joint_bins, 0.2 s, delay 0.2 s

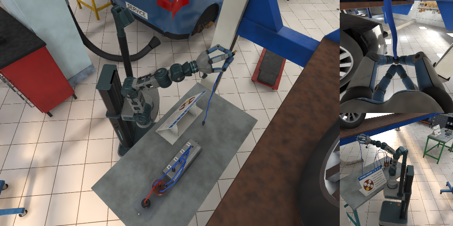R joints 81 -78 -17 85 -16 2 -39, 528 -97 761, 91 22 34, -40 63 66, 10, tips 0 -21 155, 19 0 155, 0 9 150, -9 0 150. Torso joints 585. Base. Camera 264 -809 1363, 1 52 -86, 100 6 4

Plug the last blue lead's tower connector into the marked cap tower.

127 128 128 128 129 128 128 0 128 132 125 123 128 125 128 123 125 133 128 125 128 128 128 128
